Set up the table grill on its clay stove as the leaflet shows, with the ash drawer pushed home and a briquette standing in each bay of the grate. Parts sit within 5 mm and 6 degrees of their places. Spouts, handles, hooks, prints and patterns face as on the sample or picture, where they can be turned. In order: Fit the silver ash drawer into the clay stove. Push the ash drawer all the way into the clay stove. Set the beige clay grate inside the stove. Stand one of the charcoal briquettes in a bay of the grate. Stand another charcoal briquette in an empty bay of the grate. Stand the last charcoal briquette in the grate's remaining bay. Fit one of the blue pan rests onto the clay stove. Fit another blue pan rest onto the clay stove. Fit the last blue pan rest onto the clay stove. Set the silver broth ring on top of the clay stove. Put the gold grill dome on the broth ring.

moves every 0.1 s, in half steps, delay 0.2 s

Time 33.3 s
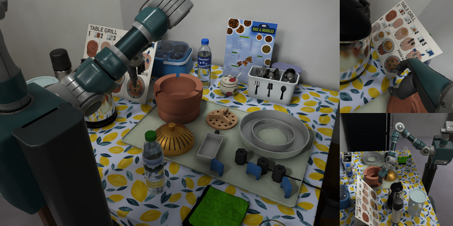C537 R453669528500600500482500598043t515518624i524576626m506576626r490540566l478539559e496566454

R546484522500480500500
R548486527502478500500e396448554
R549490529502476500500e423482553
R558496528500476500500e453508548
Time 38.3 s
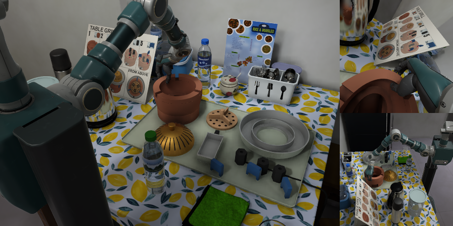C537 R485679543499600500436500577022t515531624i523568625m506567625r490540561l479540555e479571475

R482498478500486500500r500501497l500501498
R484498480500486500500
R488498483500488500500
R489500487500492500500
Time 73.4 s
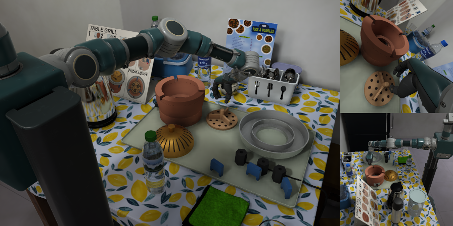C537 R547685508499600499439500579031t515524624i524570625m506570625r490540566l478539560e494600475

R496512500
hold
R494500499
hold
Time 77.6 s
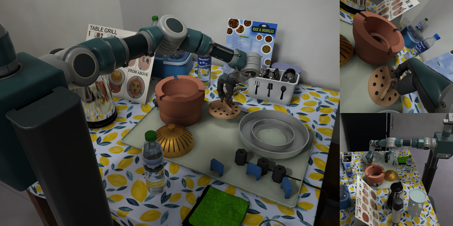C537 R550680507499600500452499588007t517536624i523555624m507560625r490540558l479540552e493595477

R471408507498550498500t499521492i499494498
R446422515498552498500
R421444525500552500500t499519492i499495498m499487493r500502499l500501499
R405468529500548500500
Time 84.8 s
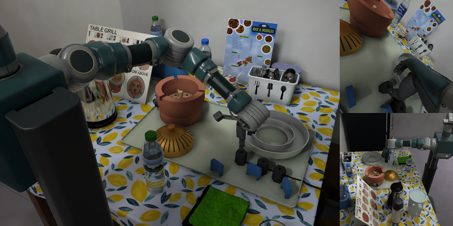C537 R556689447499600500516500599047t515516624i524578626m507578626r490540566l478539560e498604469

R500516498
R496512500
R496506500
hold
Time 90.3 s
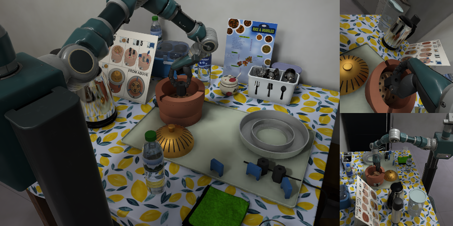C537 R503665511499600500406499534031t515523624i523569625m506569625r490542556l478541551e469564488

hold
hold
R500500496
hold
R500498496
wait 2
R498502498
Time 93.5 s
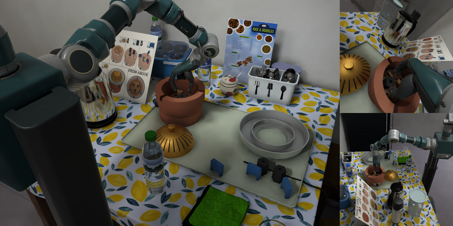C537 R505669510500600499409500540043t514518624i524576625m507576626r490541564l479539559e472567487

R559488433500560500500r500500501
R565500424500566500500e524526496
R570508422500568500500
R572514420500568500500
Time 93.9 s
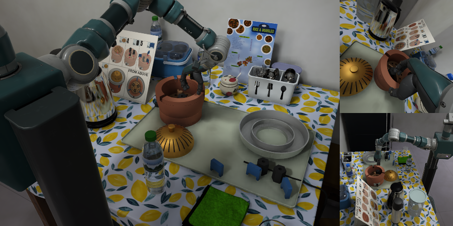C537 R516665498499600499432500573046t514517624i524577625m507577626r490541565l479539560e473565486

R572520418500568500500
R572522418500568498500
R572522420500566498500
R572524420498566498500
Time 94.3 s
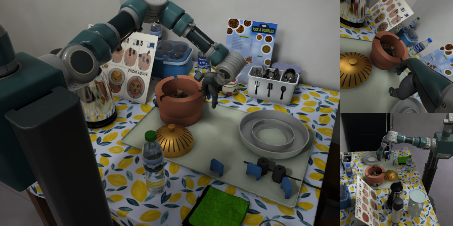C537 R532668481498600499477500597046t514517624i524577625m507577626r490541565l479539560e480573484

R572526418498568498500
R572524420500568498500
R570524420500568498500
R570526420498568498500
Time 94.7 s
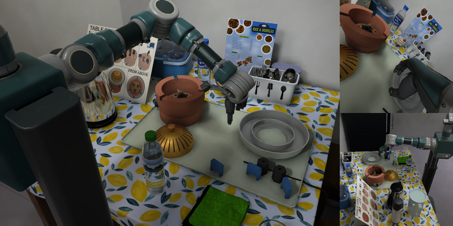C537 R549674463498600499527501596046t514516624i524577625m507577626r490541565l479539560e488584481

R570528422498568498500
R571528424500568498500
R569528424500568498500
R567530428498568498500
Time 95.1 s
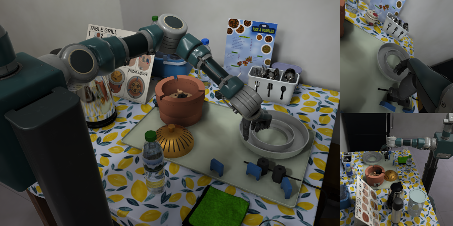C537 R564679446498600500571502570046t514516624i524577625m507577626r490541565l479539560e494595475

R563532432498566498500
R554532443498560498500
R543530454498552498500
R529522469498538498500
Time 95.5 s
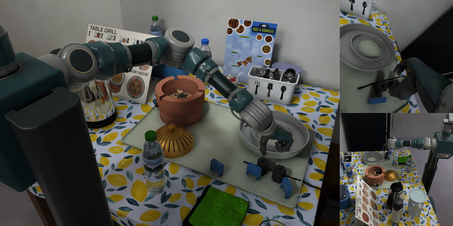C537 R579686430498600500596501528046t514516624i524577625m507577626r490541565l479539560e499605469

R516516483498524498500
R505514492
R498514498500502500500
R496512502
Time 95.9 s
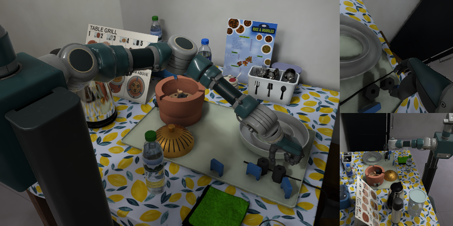C537 R585691424499600499600501503046t514516624i524577625m507577626r490541565l479539560e501609465

R496506502
hold
hold
hold
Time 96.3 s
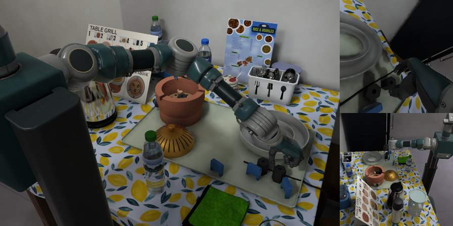C537 R585693424499600500600501503046t514516624i524577625m507577626r490541565l479539560e501610464

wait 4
R496498502
hold
hold
hold
R494506497500502500500
R492514495
R492524497
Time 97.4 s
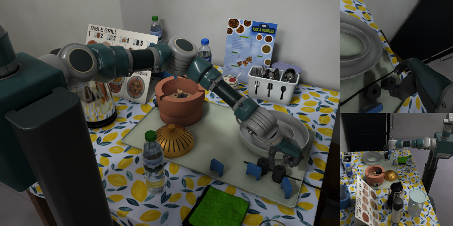C537 R585693425499600500600501503046t514516624i524577625m507577626r490541565l479539560e501610464

R494530497500502498500t501503500i500497500m499496500
R496526498t501505500i500495500m499494500
R496516500i500495500
R496506500t500504500i500495500m500494500
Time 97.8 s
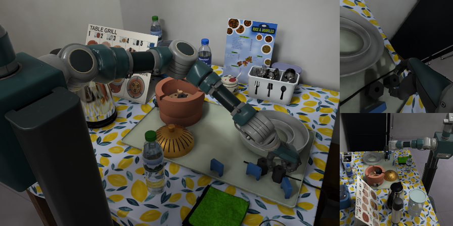C537 R584699424499600500600501501043t515518624i524576625m506575626r490541565l479539560e501612463

Rt500504500i500495500m500494499
Ri500495500m500494499
Rt500499500i500495500m500500499
Rt500506499i500498499m500497499l500500499
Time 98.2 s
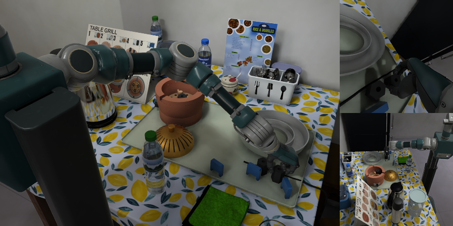C537 R584701424500600500600500501034t515521624i524570626m506569626r490541565l479539560e501613463

R498492500t501514497i499496499m500494498r500500497l500500497
R496482500t502520495i499494498m500492497l501500497
R496466500i499493498m500492497r500500497
R494452503t501517496i499491498m500491497r500500497l501501498
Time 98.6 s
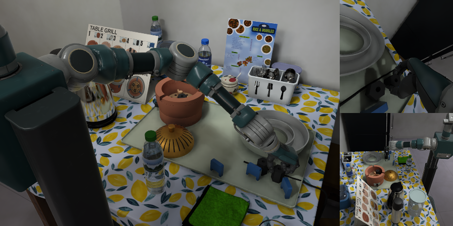C537 R584700424499600500600501501032t515522624i524569625m506569625r490541564l478539558e501613463

R489436513502502500500m500490497l501500498
R480426522500506500500r500500497l500500498
R466424539500510500500r500500497l500500498
R451430556500512500500
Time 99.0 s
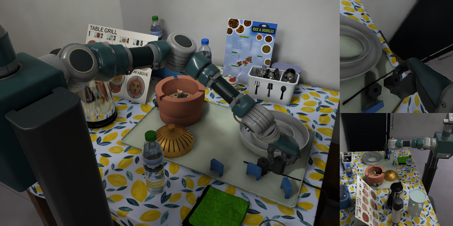C537 R583689426500600500600500500031t515523624i524569625m506569625r490541561l479540555e500607467

R435442570500514500500t501517496r500501497l500501498
R426452577500514502500
R422460581500516502500
R420466581500516500500r499501499l500501499
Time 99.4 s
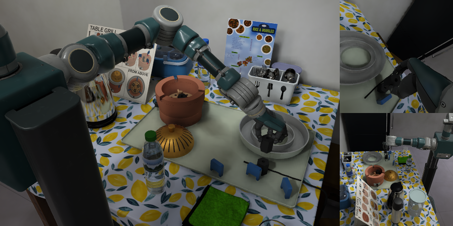C537 R572675439500600500600500490031t515523624i524569625m507568625r490541558l479540553e491590479

R418470583500518500500e441400512
R418472585500522502500
R420472585500524500500
R420472581500526500500m499491497r500501499l500501499
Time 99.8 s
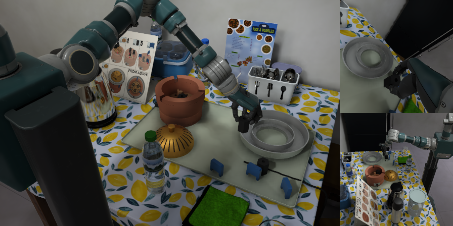C537 R555668457500600500597500477031t515523624i524569625m507568625r490542557l478541552e476568485

R418472581500528500500
R418474579500532502500
R418476581500536502500
R418478583500538502500
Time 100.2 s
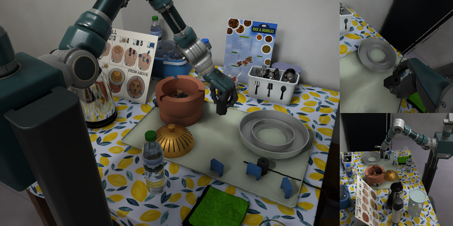C537 R538662475500600500591500458031t515523624i524569625m506568625r490543556l478542551e471545477

R418482583500542502500e491504507
R416486584500544502500e492516517
R416492584500546502500
R418500583502548502500
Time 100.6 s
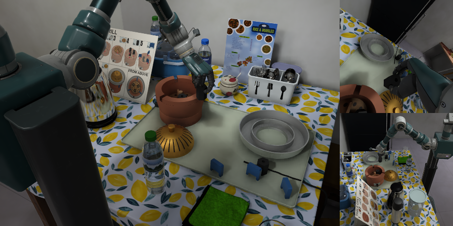C537 R521657493500600500575500433031t515523624i524569625m506568625r490543556l478542551e469540474

R420510581502550502500
R422518579500552502500
R431524570500550502500
R444526557500544500500
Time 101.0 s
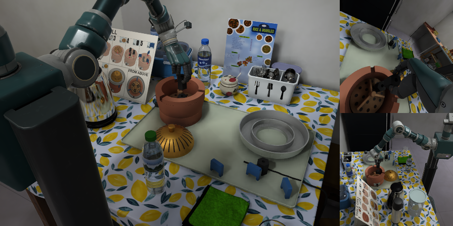C537 R503657512500600500546500411031t515523624i524569625m506568625r490543556l478542551e469547480

R462522537502532500500
R476518520502520502500
R489514507502510502500
R498516498
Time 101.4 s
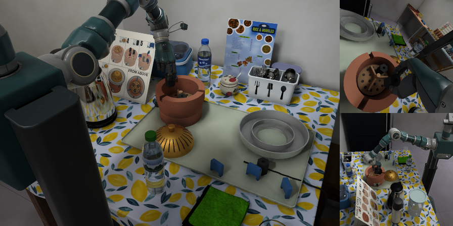C537 R492662524500600500519500402031t515523624i524569625m506568625r490543556l478542551e470561486

R500512496
R500506496
hold
hold
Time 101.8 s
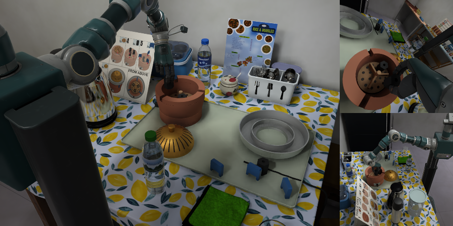C537 R491665525499600500516500401031t515523624i524569625m506568625r490543556l478542551e471565487

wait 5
R503498494
R505498492
hold
hold
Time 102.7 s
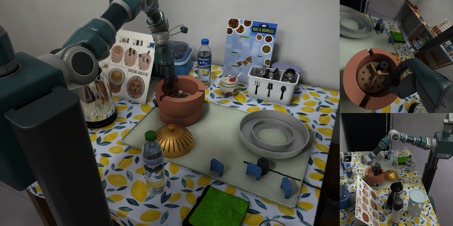C537 R492665525499600500516500401031t515523624i524569625m506568625r490543556l478542551e472566487

hold
R502500496498498500500
R504506496498496500500
R506520497498496502500
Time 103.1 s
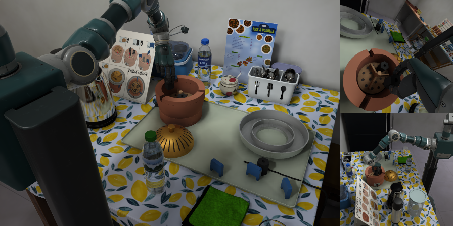C537 R492665525499600500517500401031t515523624i524569625m506568625r490543556l478542551e472565487

R506534499498496502500
R506548497
R502554496
R501546494e509552507
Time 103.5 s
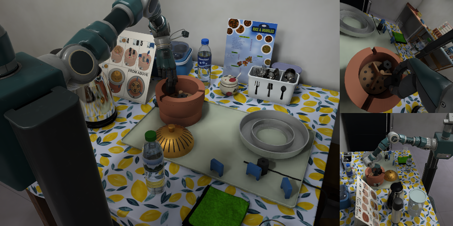C537 R493671525498600498520498402031t515523624i524569625m506568625r490543556l478542551e473571488

R499534494500500500500t500513497i499493498m500493498e506542503
R499518494t500504499i500498499m500498499
R499508494t500499500i500501500m500501500
Rt500499500m500501500
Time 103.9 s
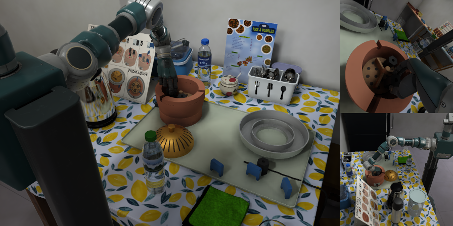C537 R493681525498600497520498402031t515522624i524569625m506569625r490543556l478542551e475580489

R501500494t500498500i500502500m500502500
Rt500498500i500503500m500502500
Rt500497500i500504500m500504500
Rm500504500r500499502l500499501
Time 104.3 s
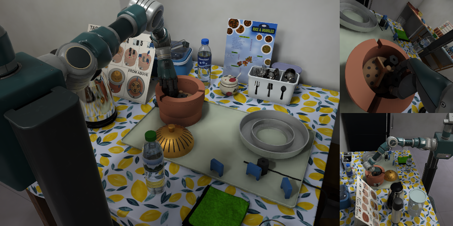C537 R493682525498600497520498402036t515520624i524571625m506571625r490543556l478542551e476582489

Rt500499500i500502500l501498505
R499494492r500500505l500499503
R497494490r500499503l501498505
Rr500499506l500500503
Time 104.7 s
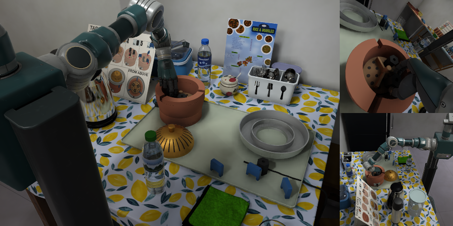C537 R493682525498600497520498402042t515518624i524575625m506575625r490542558l478541553e476582489

Rr500499505
Rr500499505l500500502
R501496494r500500502
R501492494r500500501
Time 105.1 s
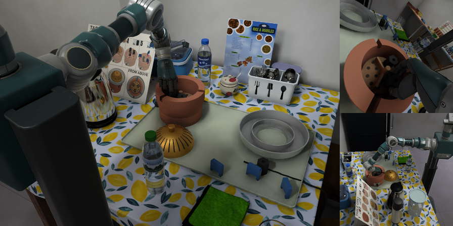C537 R493682525498600498520498402042t515518624i524575625m506575625r490541564l478540557e475581489

R501486494r500500501l501500501
R499478492500498500500
R501468490
R510458481500492500500t500498500i500503500m500503500l500499501
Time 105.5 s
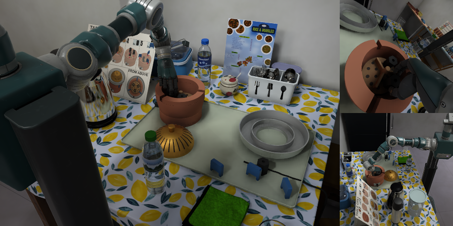C537 R493680525498600497520498402042t515518624i524575625m506575625r490540566l478540559e475580489

R525452464502484500500
R543454446502478500500
R561462427500472500500
R574474415498466498500
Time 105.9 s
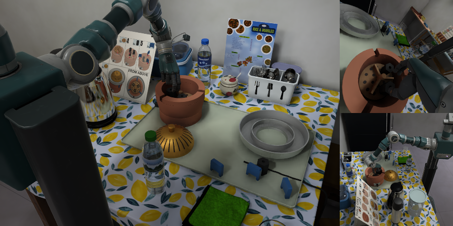C537 R497672520498600498528499404046t515517624i524577625m506577625r490540566l478539560e473569488

R581484407500464498500e494452481
R581494407500466500500e498466484
R579502407500466500500
R579510407500466498500
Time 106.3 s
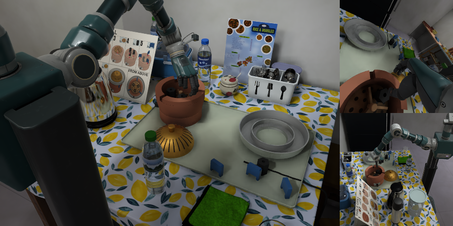C537 R513667502499600499551499414046t515516624i524578625m506578625r490540566l478539560e471554483

R579516407500468498500
R579522409498468498500
R579526409500468498500
R579528409500466500500
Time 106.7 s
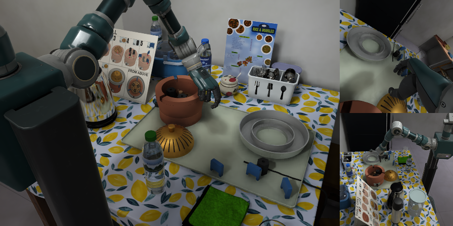C537 R531670482499600499570500429046t515516624i524578625m506578625r490540566l478539560e473551480

R577528409500466500500
R577530409500468498500
R577532411500468498500
R577534413500466498500
